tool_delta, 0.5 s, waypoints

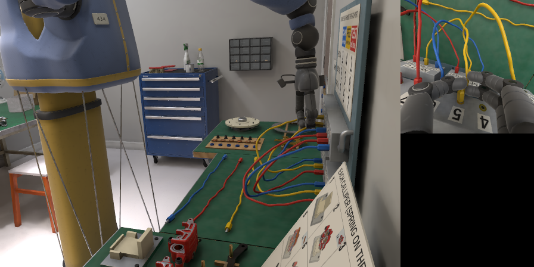R 313 283 953, 4 99 -13, 14 13 98, 0, tips 0 -12 158, 15 9 161, -15 6 159. Base. Camera 499, -1 29 96, 100 5 0

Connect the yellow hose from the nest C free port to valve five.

R488497501500500500500t500505498i500494496m500496499 B500500500
